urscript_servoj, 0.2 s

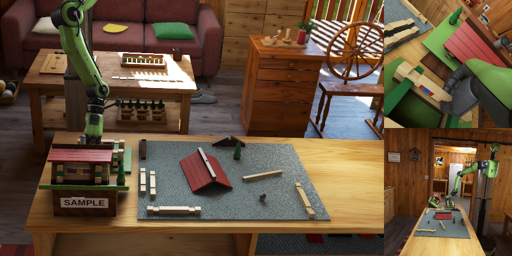R joints -54 49 77 -41 122, 7 -597 73, -12 0 -99, 3 -100 0, 14, tips 15 32 124, 23 60 125, 7 60 125, -11 43 56. Torso joints 935. Base. Camera 167 -2123 1036, 11 87 -49, 99 -8 8
servoj([-0.9471, 0.8483, 1.3477, -0.7084, 2.1310])
rq_move(219)
set_thumb([0.015, 0.032, 0.124])
set_index([0.023, 0.060, 0.125])
set_middle([0.007, 0.060, 0.125])
set_ring([-0.011, 0.043, 0.056])
set_torso([0.935])
set_base([0.000, 0.000, 0.0000])

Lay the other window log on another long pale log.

servoj([-0.9244, 0.8325, 1.3261, -0.7019, 2.1087])
rq_move(255)
set_thumb([0.016, 0.044, 0.120])
set_index([0.023, 0.055, 0.123])
set_middle([0.006, 0.054, 0.122])
set_base([0.000, 0.000, 0.0002])
